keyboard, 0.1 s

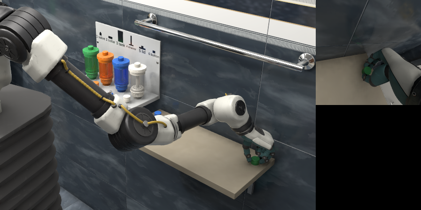R 316 742 1079, -1 100 9, 100 0 6, 18, tips 15 29 124, 24 62 125, 6 63 125, -10 42 56, -22 42 51. Base. Camera 760, 1 46 89, 100 -2 0

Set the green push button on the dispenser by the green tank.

> a9 r9 w2 e1 x15
